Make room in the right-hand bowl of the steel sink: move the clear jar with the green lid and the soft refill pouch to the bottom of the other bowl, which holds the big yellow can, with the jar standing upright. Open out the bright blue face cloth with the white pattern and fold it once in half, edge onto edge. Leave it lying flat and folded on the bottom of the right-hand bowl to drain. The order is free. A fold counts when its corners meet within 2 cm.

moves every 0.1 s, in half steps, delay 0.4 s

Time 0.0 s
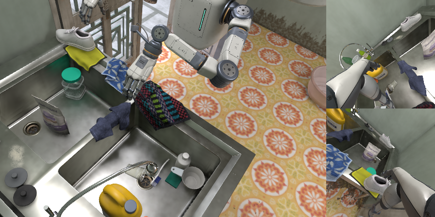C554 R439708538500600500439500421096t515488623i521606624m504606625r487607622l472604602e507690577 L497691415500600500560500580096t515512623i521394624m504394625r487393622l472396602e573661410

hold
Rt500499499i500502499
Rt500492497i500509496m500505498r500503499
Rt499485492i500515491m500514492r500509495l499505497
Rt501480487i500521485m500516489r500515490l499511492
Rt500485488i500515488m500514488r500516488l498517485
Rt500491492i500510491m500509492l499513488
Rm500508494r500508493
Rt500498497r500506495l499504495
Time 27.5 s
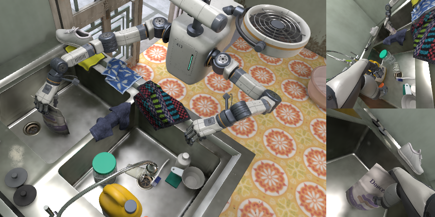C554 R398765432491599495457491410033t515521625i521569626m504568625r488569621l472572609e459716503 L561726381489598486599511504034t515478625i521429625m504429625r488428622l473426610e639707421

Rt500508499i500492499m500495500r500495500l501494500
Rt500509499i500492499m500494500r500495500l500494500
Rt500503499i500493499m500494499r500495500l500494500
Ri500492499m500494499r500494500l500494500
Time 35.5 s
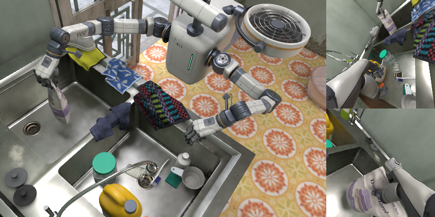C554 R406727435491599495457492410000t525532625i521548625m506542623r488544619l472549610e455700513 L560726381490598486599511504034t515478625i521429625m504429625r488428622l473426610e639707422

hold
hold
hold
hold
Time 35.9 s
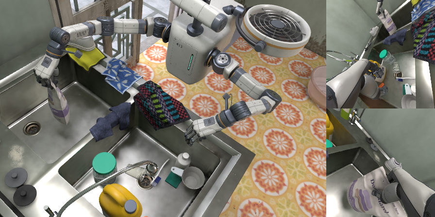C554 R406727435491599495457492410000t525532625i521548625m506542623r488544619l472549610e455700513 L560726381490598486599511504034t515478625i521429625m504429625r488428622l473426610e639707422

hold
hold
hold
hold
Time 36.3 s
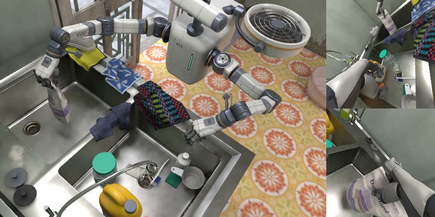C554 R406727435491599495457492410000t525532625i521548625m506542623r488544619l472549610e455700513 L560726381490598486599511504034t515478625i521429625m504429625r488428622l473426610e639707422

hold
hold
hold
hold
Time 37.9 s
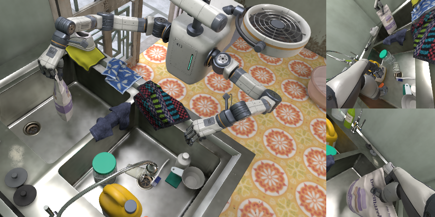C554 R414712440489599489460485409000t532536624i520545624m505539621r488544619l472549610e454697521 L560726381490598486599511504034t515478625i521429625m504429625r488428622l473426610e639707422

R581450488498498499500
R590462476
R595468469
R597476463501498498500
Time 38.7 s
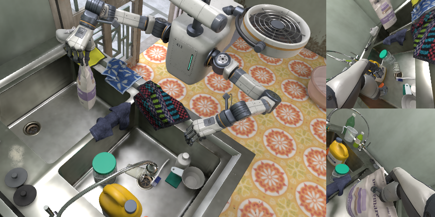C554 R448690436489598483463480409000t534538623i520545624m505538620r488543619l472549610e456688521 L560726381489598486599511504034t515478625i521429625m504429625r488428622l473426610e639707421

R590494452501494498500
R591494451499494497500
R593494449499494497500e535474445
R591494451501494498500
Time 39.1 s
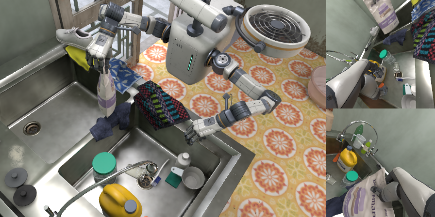C554 R468689426490598483467481407000t534538623i520545624m505538620r488543619l472549610e460683510 L560726381490598486599511504034t515478625i521429625m504429625r488428622l473426610e639707421

R591496451501494498500
R586504451503494497500
R579516453505496498500
R569536457508498501500
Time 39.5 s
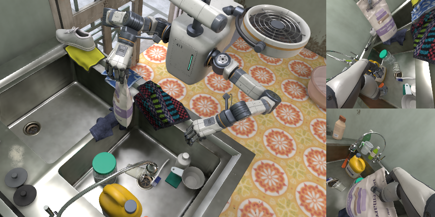C554 R487689415492598483471482406000t533538623i520546624m505538620r488543619l472549610e467678498 L560726381490598486599511504034t515478625i521429625m504429625r488428622l473426610e639707421

R560558460510500502500
R541576470508500501500e521522465
R521584482506500500500e503530482
R509594493e488538491
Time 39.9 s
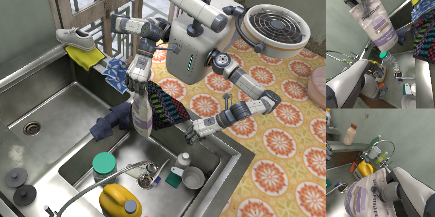C554 R505694405493599488474486404000t533538623i520546624m505538620r488543619l472549610e478677485 L561726381489598486599511504034t515478625i521429625m504429625r488428622l473426610e639707421

R503598497
R500598500
R499598502
R499596502
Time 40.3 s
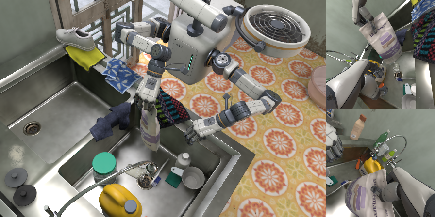C554 R511713400492599493474491404000t533538623i520546624m505538621r488543619l472549610e480684480 L561726381489598486599511504034t515478625i521429625m504429625r488428622l473426610e639707421

R500590500e489544500
R502580501e494536500
R502566501e496530500
R502554501
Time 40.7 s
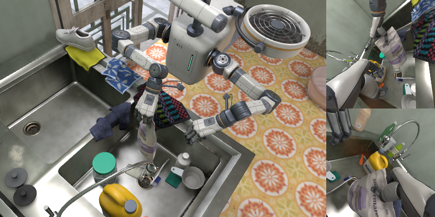C554 R511736400492599493474491404000t533538623i520546624m505538621r488544619l472549610e476695479 L560726381489598486599511504034t515478625i521429625m504429625r488428622l473426610e639707421

R500544500
R500528500
R500516500
R502506501
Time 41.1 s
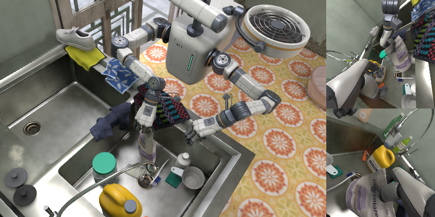C554 R511752400492599493474491404000t533538623i520546624m505538621r488543619l472549610e475703479 L560726381489598486599511504034t515478625i521429625m504429625r488428622l473426610e639707421

hold
hold
hold
hold
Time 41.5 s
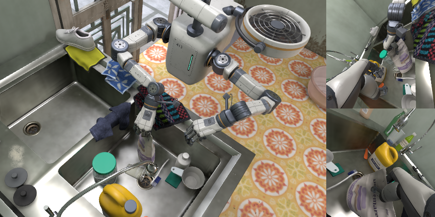C554 R511757400492599493474491404000t533539623i520546624m505538621r488543619l472549610e475706478 L560726381489598486599511504034t515478625i521429625m504429625r488428622l473426610e639707421

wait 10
R499500502
R499504502
R500508500
R500508500
R499510502
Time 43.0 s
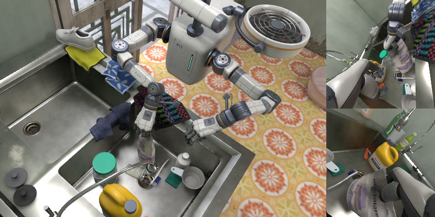C554 R511757400492599493474491404000t533539623i520546624m505538621r488543619l472549610e475706478 L561726381489598486599511504034t515478625i521429625m504429625r488428622l473426610e639707421

R500494500
R500490500
hold
hold
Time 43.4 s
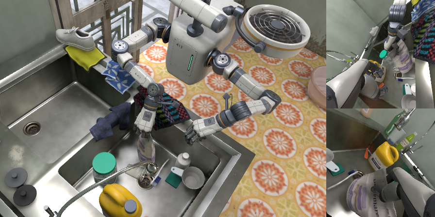C554 R511759400492599492474491404000t533539623i520547624m505539621r488543619l472549610e475707478 L561726381489598486599511504034t515478625i521429625m504429625r488428622l473426610e639707421

hold
hold
hold
hold
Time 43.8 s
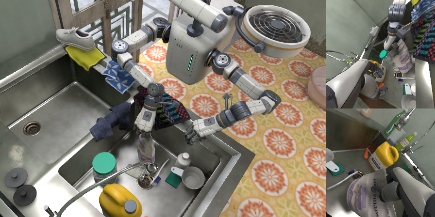C554 R511758400492599493474491404000t533539623i520547624m505539621r488543619l472549610e475707478 L561726381489598486599511504034t515478625i521429625m504429625r488428622l473426610e639707421

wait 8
R499502502
R499506502
R499508502
R500508500
R500506500
hold
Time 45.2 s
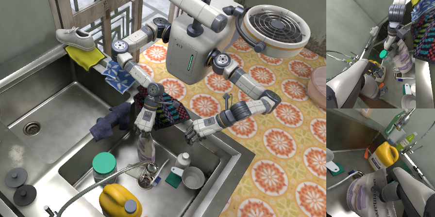C554 R511759400492599493474491404000t533539623i520547624m505539621r488543619l472549610e475707478 L561726381489598486599511504034t515478625i521429625m504429625r488428622l473426610e639707421

hold
R500496500
hold
hold
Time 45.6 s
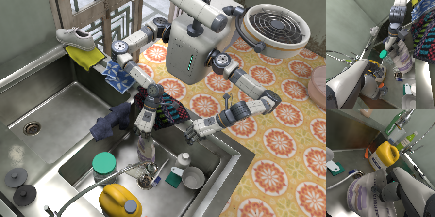C554 R511760400493599493474491404000t533539623i520547625m505539621r488543619l472549610e475708478 L561726381489598486599511504034t515478625i521429625m504429625r488428622l473426610e639707421

hold
R500504500t489527487
Rt487520491i499489495m500504502r500505502l499504501
Rt486501499i501508501m499519505r499518503l498516502
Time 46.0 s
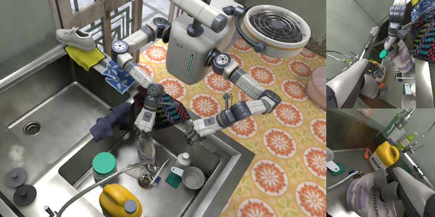C554 R511759400493599493474491404000t533539623i520547624m505539621r488543619l472549610e475708478 L561726381489598486599511504034t515478625i521429625m504429625r488428622l473426610e639707421

Rt483480502i502524502m499535505r497532503l500528500
Rt484474503i502531502m499532503r499528500l501525499
Rt486472501i502526499m499519500r501517499l502514498
Rt493484500i501516498m500508500l501506499
Rt499496500i501505499m500503500l501503499
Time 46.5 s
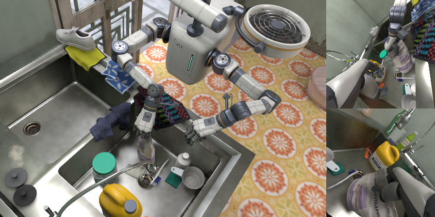C554 R511760400493599493474491404000t530541621i519551625m505551624r487556622l470559611e475708478 L561726381489598486599511504034t515478625i521429625m504429625r488428622l473426610e639707421

Rt502502501i500499501m500502500
Rt502504501i500496501
Rt501503500
hold
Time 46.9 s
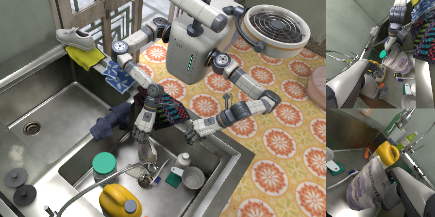C554 R511760400492599493474491404053t513511624i521582625m504577626r487579622l472580610e475708478 L561726381489598486599511504034t515478625i521429625m504429625r488428622l473426610e639707421

hold
hold
hold
hold
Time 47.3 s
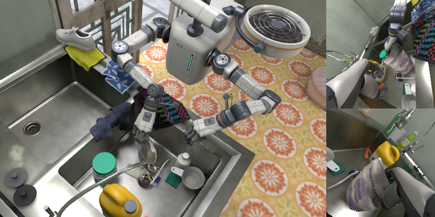C554 R511760400492599493474491404049t515515625i521579626m504579626r487579622l473581609e475708478 L561726381489598486599511504034t515478625i521429625m504429625r488428622l473426610e639707421

hold
hold
hold
R500496500 L500496500
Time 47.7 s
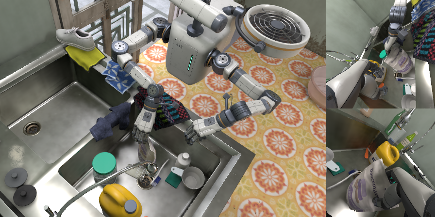C554 R511760400492599493474491404048t515515624i521578626m504579626r487579622l473581609e475708478 L561726381489598486599511504034t515478625i521429625m504429625r488428622l473426610e639707421

R500486500e500486500 L500488500e500488500
R500474500e500472500 L500474500e500472500
R500464500e500462500 L500462500e500462500
R500454500e500458500 L500452500e499460497
R500448500e500456500 L500450500e497460497
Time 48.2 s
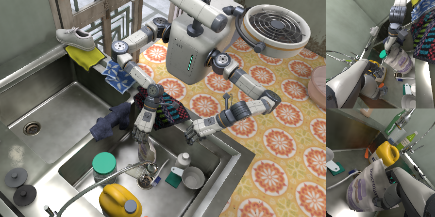C554 R511759400493599493474491404048t515516624i521578626m504579626r487579622l473581609e475707478 L561725381489598486599511504034t515478625i521429625m504429625r488428622l473426610e639707421

R500456500e500460500 L500458500e498462499
R500462500e500462500 L500462500e500462500
R500464500e500462500 L500462500e500462500
R500464500e500462500 L500464500e500462500
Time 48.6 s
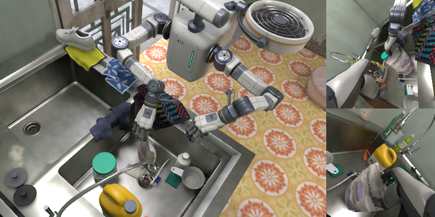C554 R511750400492599493474491404048t515516624i521578626m504579626r487579622l473581609e475698478 L561716381489598486599511504034t515478625i521429625m504429625r488428622l473426610e638698421

R500462500e500460500 L500462500e500460500
R500462500e500462500 L500462500e500462500
R500462500e500462500 L500462500e500462500
R500464500e500464500 L500464500e500462500
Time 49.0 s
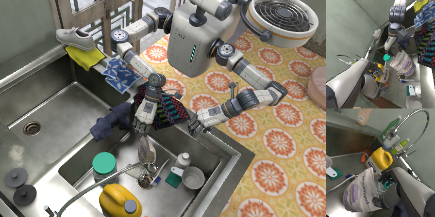C554 R511741400492599493474491404048t515516624i521578626m504579626r487579622l473581609e475689478 L561708381489598486599511504034t515478625i521429625m504429625r488428622l473426610e638690421

R500464500e500462500 L500464500e500462500
R500464500e500464500 L500464500e500462500
R500464500e500464500 L500464500e500462500
R500468500e500466500 L500468500e503462503
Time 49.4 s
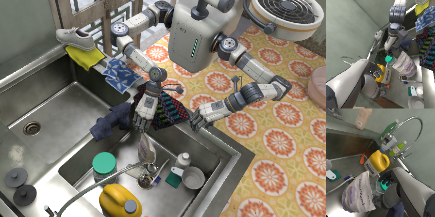C554 R511733400492599493474491404048t515516624i521578626m504579626r487579622l473581609e475681478 L561699381489598486599511504034t515478625i521429625m504429625r488428622l473426610e638681421

R500482500e500474500 L500482500e505468504
hold
hold
hold
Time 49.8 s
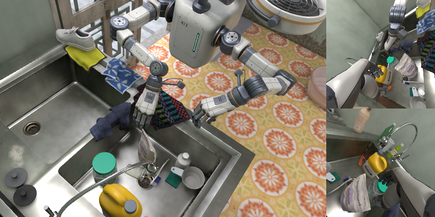C554 R511725400492599493474491404048t515516624i521578626m504579626r487579622l473581609e475673478 L561691381489598486599511504034t515478625i521429625m504429625r488428622l473426610e638673421

hold
hold
R493498512500496500500t500505500i500494500m500494500r500495500l500494500 L490502509500502500500t500497500i500501500m500501500r500502500l500502500
R483498530500490500500 L479506522501506498500t500493499i500503500m500502500
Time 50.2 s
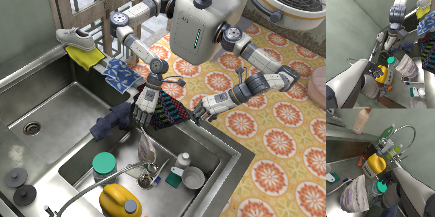C554 R511724400493599493474491404048t515516624i521578626m504579626r487579622l473581609e475672478 L561690381490599486599511504034t515478625i521429625m504429625r488428622l473426610e639671421

R467496549502482501500i500494500m500494500r500495500l500494500 L464512540501510498500t500497500i500502500m500501500
R456496567503476499500t500504500i500496500m500495500r500495500l500495500 L452518555501512496500t500501500m500501500
R449496579503474499500t500504500i500497500l500497500 L442522564501514496500
R447496585504472500500t500501500m500499500 L438524569501516496500
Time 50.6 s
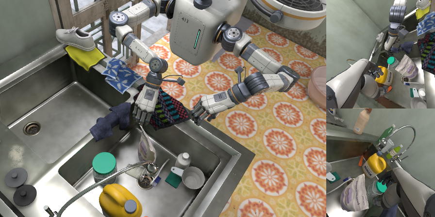C554 R509724403493599492477491403040t515519624i521574626m504574626r487575622l472576609e472671481 L558691384490599487599511502030t515475624i521430625m504430625r488430622l473427610e638672421

R447496585504470500500t500506499i500496499m500498499 L437524571503516497500
R445496586504468500500t500502500i500499500m500500499 L437524573503516497500
R444496588504470500500i500501500 L437524571501518496500
R444496588504470500500m500501500 L437524571501518496500
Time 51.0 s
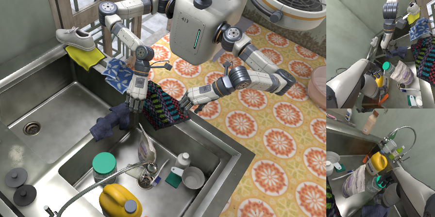C554 R499723420494600493496493400032t515523624i521570626m504569626r488570622l472572609e459671500 L547695397491599488599508492030t515476624i521431625m504431625r488430622l473428610e633674417

R448500583504470500500t500499500 L438524569501516496500
R448506581506468500500 L436524568501516496500
R447514579506466500500 L436524570503516497500
R449522575504466500500e512498571 L438524569503516497500e422510486
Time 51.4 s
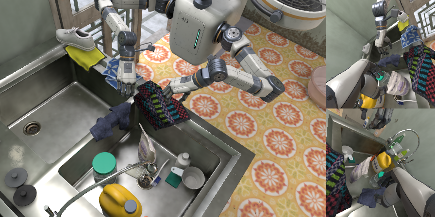C554 R487722439496600494519495402029t515525624i521569625m504569625r488570622l472572609e453670525 L533701412493599491598505479030t515476624i521431625m504431625r488430622l473428610e621679411

R451526574504464500500 L439528567501516496500
R452526572504462500500 L440530565501516498500
R454530572504462500500 L444536560503514499500
R455528571504462500500 L446542554503514499500
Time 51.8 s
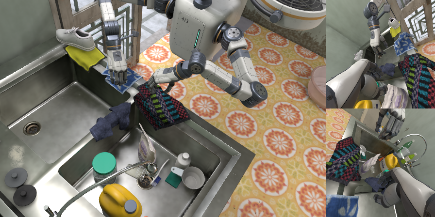C554 R477724456498600496542497409030t515524624i521570625m504569625r488570622l472572609e455670544 L519706428495600494594503467030t515476624i521431625m504431625r488430622l473428610e604682406

R456526567504464500500 L447544551503514499500
R460524562502468501500 L445544550503512499500
R470518546502476501500 L447544551503512499500
R480512531502484501500 L448544553503514499500
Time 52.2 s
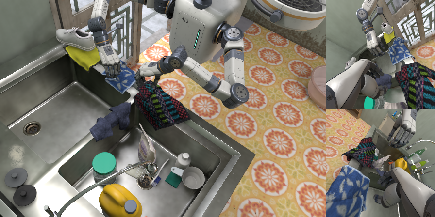C554 R467730472500600498565499424030t515524624i521570625m504569625r488570622l472572609e458672553 L506714441497600495590501457030t515476624i521431625m504431625r488430622l473428610e587687407

R491506514502492501500 L448544549503514499500
R496502505 L448544549503512499500
L450542550503512499500
L454538545503512499500
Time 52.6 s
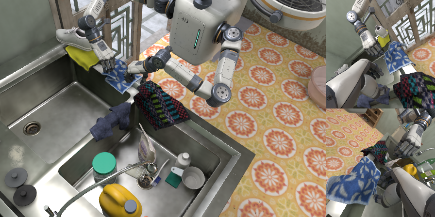C554 R460734482500600499578499438030t515524624i521570625m504569625r488570622l472572609e459672556 L495724452498600498585500448030t515476624i521431625m504431625r488430622l473428610e573692411

L467528532501508498500
L480518520500504500500
L489508511
L497502503
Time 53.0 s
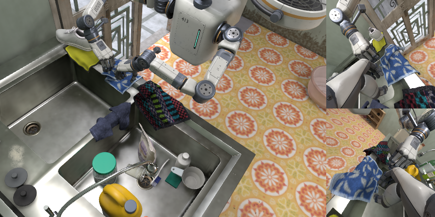C554 R459734483500600500579500438030t515524624i521570625m504569625r488570622l472572609e459673556 L484733463500600500580500440030t515476624i521431625m504431625r488430622l473428610e561696419

Rm500501501
Lm500498500
Rm500502501 L500500500
R502508501 L503504497
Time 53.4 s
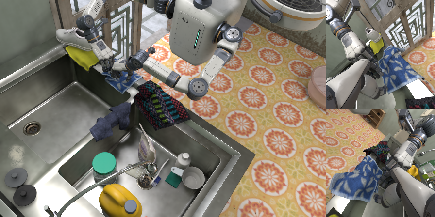C554 R459734483500600500579500438030t515524624i521570625m504568625r488570622l472572609e459673556 L481736466500600500579500439029t515476624i521431625m504432625r488430622l473428610e558697421

R502518501 L508510495m500497500
R501532503 L512522492500502500500
R499538502 L511530493m499500500
R499534502m500499499 L508528496m500501500
R499524502 L503520499
L501512498
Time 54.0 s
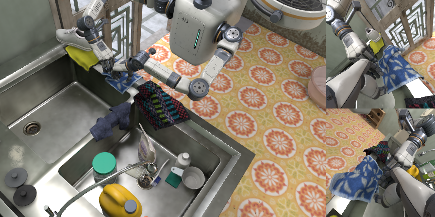C554 R460737483500600500579500438031t515524624i521570625m504570626r488570622l472572609e459673555 L482737465500600500579500439031t515476624i521431625m504430625r488430622l473428610e560698421

hold
hold
R500500500
hold
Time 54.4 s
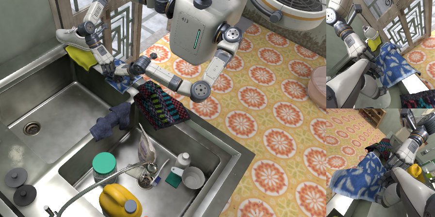C554 R460743483500600500579500438030t515524624i521570625m504569625r488570622l472572609e458674554 L483743464500600500578500438030t515476624i521431625m504430625r488430622l473428610e562701421

hold
hold
R498500499
hold
R500500500
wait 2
R500502500
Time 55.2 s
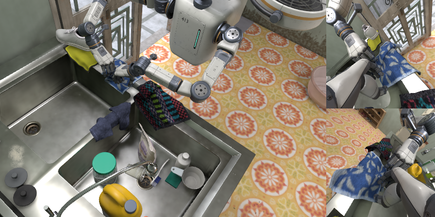C554 R459743483500600500579500438030t515524624i521570625m504569625r488570622l472572609e458674554 L483743464500600500578500438030t515476624i521431625m504430625r488430622l473428610e562701421

R500508500
R500510500
R500510500
R500510500
R500512500
R500512500
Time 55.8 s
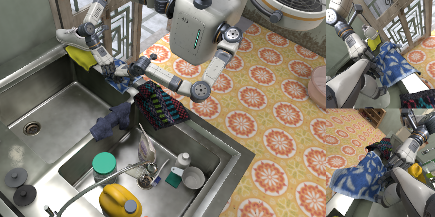C554 R459745483500600500579500438030t515524624i521570625m504569625r488570622l472572609e458675554 L483743464500600500578500438030t515476624i521431625m504430625r488430622l473428610e562701421

R500510500
R500510500
R500512500
R500512500
